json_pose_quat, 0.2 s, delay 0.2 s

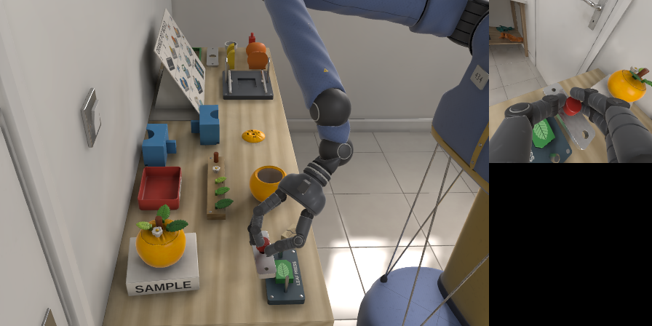R 758 176 123, 70 42 -57, 65 -72 27, 12, tips 0 -18 175, 15 8 173, -15 24 179. Camera 968 844 858, -19 -78 -60, -98 21 3
{"arm": {"position": [0.758, 0.176, 0.123], "rotation": [0.048, -0.804, -0.374, -0.460], "gripper": 0.012, "thumb": [0.000, -0.018, 0.175], "index": [0.015, 0.008, 0.173], "middle": [-0.015, 0.024, 0.179]}}

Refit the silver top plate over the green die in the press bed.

{"arm": {"position": [0.710, 0.184, 0.132], "rotation": [0.043, -0.807, -0.369, -0.458], "gripper": 0.000, "thumb": [0.000, -0.007, 0.171], "index": [0.015, 0.009, 0.173], "middle": [-0.015, 0.004, 0.172]}}
